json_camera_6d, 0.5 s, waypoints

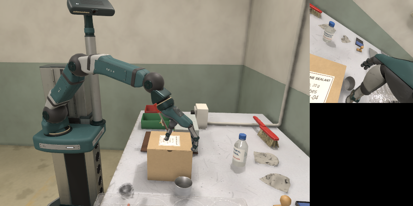R 92 142 777, -4 94 34, 87 21 -46, 94, tips 15 -7 124, 21 101 125, 4 101 125. Camera 582, 0 -95 -32
{"arm": {"position": [0.092, 0.142, 0.777], "rotation": [0.498, -0.278, 0.821, 0.866, 0.206, -0.455], "gripper": 0.094, "thumb": [0.015, -0.007, 0.124], "index": [0.021, 0.101, 0.125], "middle": [0.004, 0.101, 0.125]}}

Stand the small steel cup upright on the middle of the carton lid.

{"arm": {"position": [0.103, 0.182, 0.753], "rotation": [0.523, -0.273, 0.807, 0.851, 0.218, -0.478], "gripper": 0.094, "thumb": [0.015, -0.008, 0.124], "index": [0.021, 0.101, 0.125], "middle": [0.004, 0.101, 0.126]}}
